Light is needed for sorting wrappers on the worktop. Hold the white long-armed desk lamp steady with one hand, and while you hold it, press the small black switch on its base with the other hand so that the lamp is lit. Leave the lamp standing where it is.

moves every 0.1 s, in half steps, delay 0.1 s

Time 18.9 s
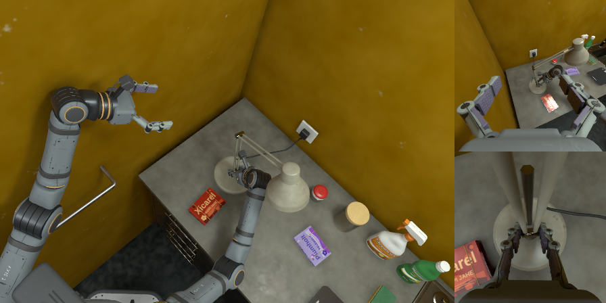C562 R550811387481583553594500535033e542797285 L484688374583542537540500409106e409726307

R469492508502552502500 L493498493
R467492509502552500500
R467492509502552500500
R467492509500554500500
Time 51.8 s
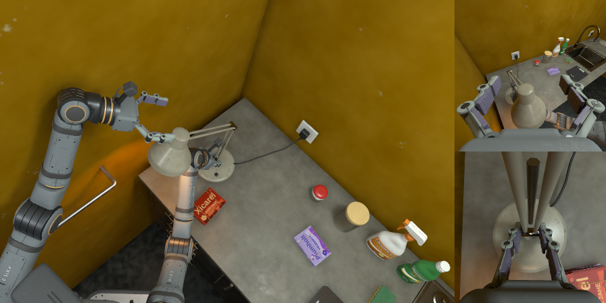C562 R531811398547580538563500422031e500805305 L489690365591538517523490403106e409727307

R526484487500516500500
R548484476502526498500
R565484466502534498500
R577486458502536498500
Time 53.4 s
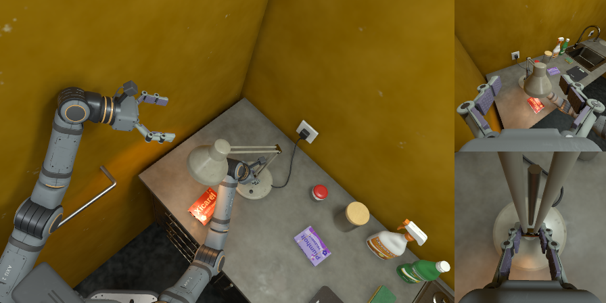C562 R574810381553580526544501410031e531801293 L489690365591538517523489403106e409727307

R551488512501450496500
R534488517501450496500
R521486522501448496500
R509486523502448498500
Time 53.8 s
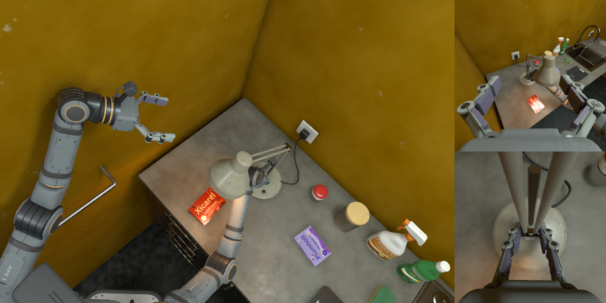C562 R582810383545580539565501424031e538798289 L489690365591538517523489403106e409727307

R499488523502448498500
R488488521502448498500
R477486519504448497500
R473486516504448497500
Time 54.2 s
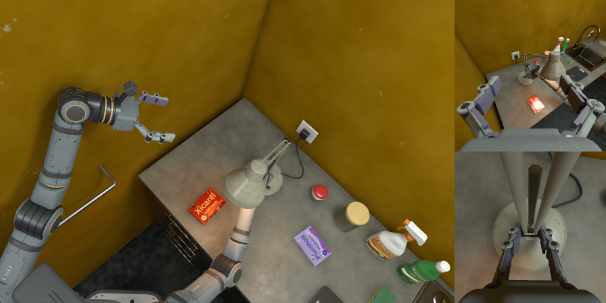C562 R582811387532581550583500445031e541797287 L489690365591538517523489403106e409727307

R468486515504448497500
R466488511502448498500 L497498495
R465488509502448498500
R462488506502448498500
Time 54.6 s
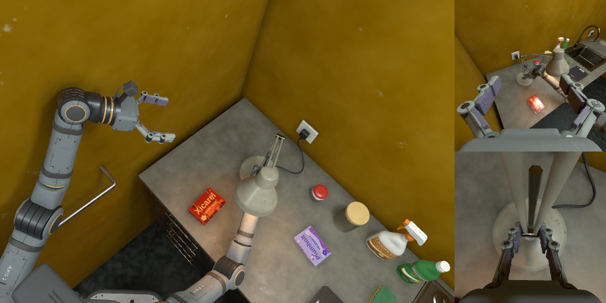C562 R577810390518580557595500470032e543795285 L489690365591538517523489403106e409727307

R462488504502448500500
R462488502502448500500
R461488498502448500500
R460488496504448499500
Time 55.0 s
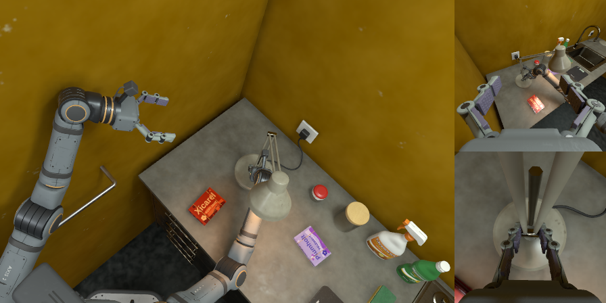C562 R572810391501580560600501497031e544794285 L489689365591538517523489403106e409727307

R462488494504450499500
R462488492504450499500
R461490490502450500500
R463492487502448500500
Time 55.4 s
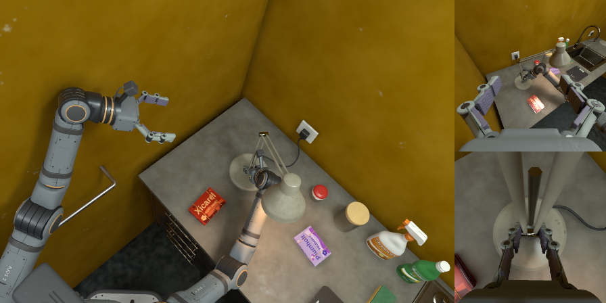C562 R567810390487580559598501520031e544793286 L489689365591538517523489403106e409727307

R462492483502448500500
R463492481502448500500
R465490481502450500500
R469492480502454500500
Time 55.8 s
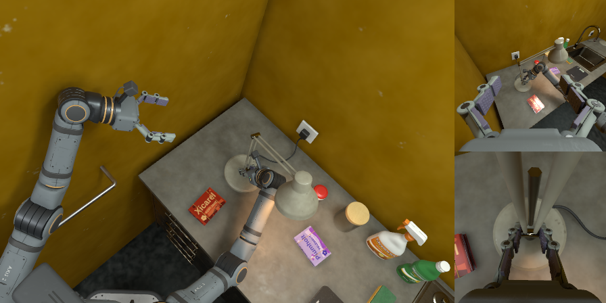C562 R561810388470580552587501549031e543790289 L489690365591538517523489403106e409727307

R471490479502458500500
R476490482502464500500
R480492484502472500500
R485498489502482500500
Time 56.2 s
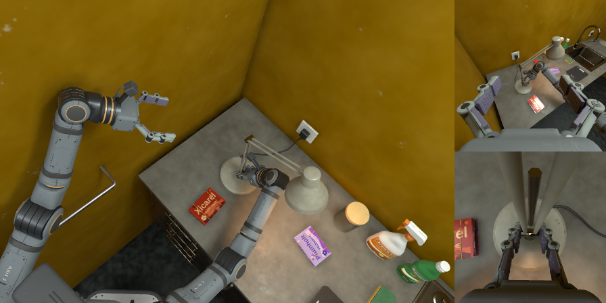C562 R557810385459580544574501567031e542788292 L489689365591538517523489403106e409727307

R490504492
R493506495
hold
hold
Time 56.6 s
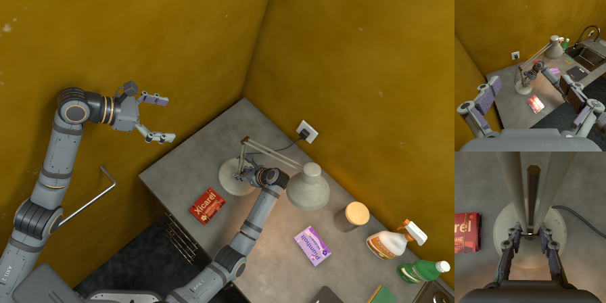C562 R556811385457580542570500571031e542788292 L488689365591538517523489403106e409727307

hold
hold
R499496494502500500534
hold
hold
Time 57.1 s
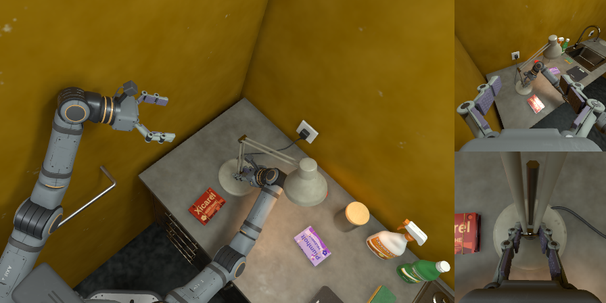C562 R556811385456579542570501571031e542788292 L489689365591538517523489403106e409727307

hold
hold
hold
hold
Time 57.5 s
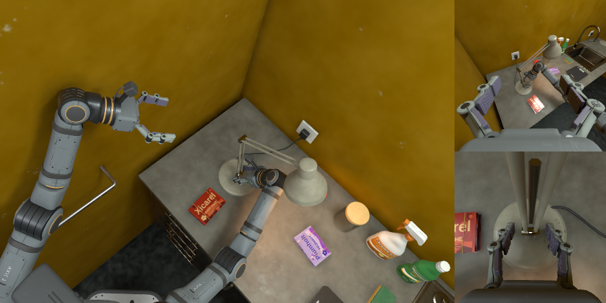C562 R556811384457579543570500571065e542788292 L489689365591538517523490403106e409727307

hold
R499496494500504498500
R502494489498512498500
R507492482498522498500
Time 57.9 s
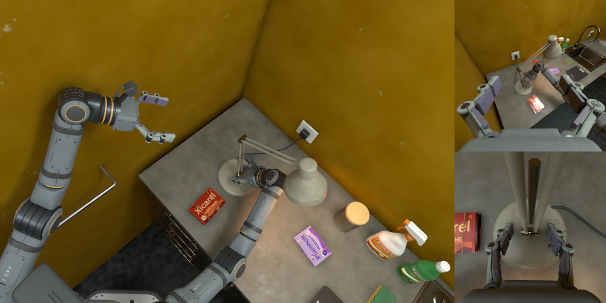C562 R556811384458580543571500570065e542789291 L489689365591538517523489403106e409727307

R509490474498534498500
R505488466498542498500
R502484461498548498500
R493482458496550499500
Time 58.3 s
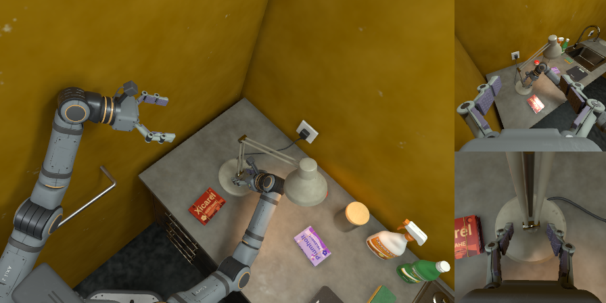C562 R558810381466581549582500557065e546792284 L489689365591538517523489403106e409727307

R487482456496550499500
R479482455496550499500
R474480454496552499500
R466480452496552499500
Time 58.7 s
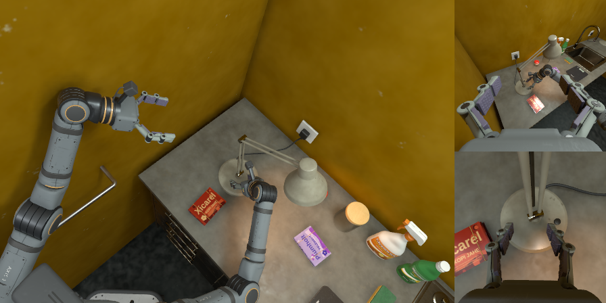C562 R556807375482582554595500532065e553792271 L489689365591538517523489403106e409727307

R459478451496552501500
R451478451496552501500
R447478450494552501500
R438478447494552501500
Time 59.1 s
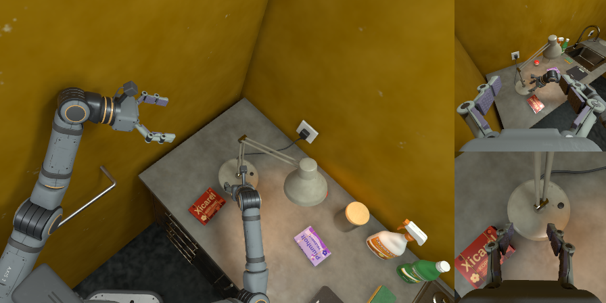C562 R549804367500583555600500501065e560784259 L489689365591538517523489403106e409727307

R434476446494552501500
R430476447494550501500
R431476451496546501500
R436478456496542503500
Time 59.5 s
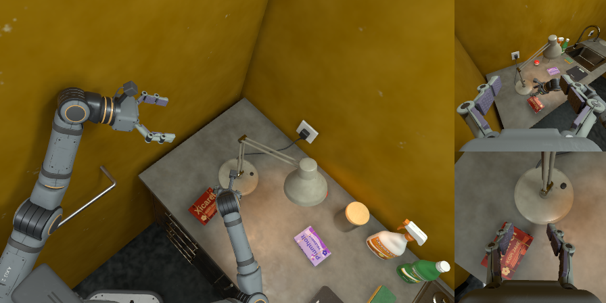C562 R540802360512585551597500477065e559786260 L489689365591538517523489403106e409727307

R445480462496534503500
R459484472496526503500
hold
R488494490
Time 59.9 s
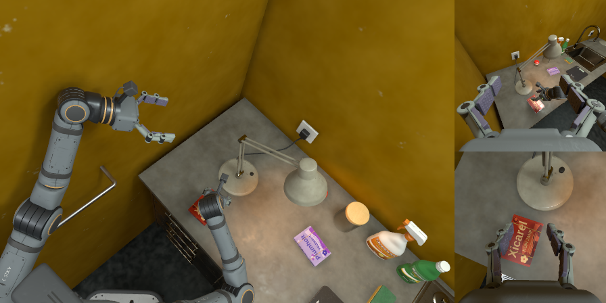C562 R532799355520586547591501460065e549800270 L488689365591538517523489403106e409727307

hold
hold
hold
hold
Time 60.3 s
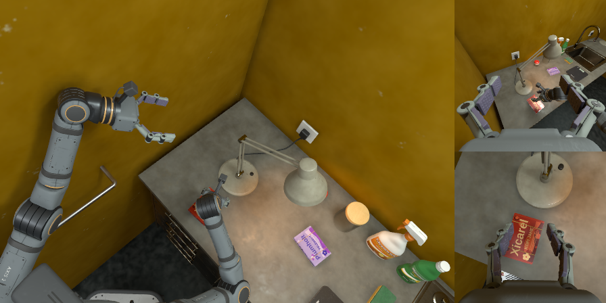C562 R531799354521586547591501459065e547801271 L489689365591538517523489403106e409727307

hold
hold
hold
hold
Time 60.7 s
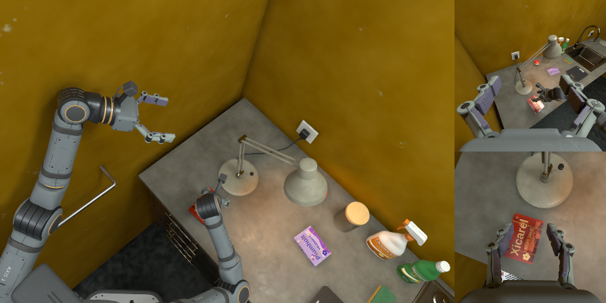C562 R531799354521586546591501459065e547801272 L489689365591538517523489403106e409727307

hold
hold
hold
hold
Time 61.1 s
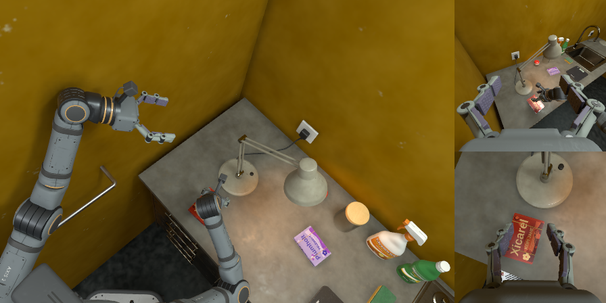C562 R531799354521586546591501459065e547801272 L489689365591538517523489403106e409727307

done
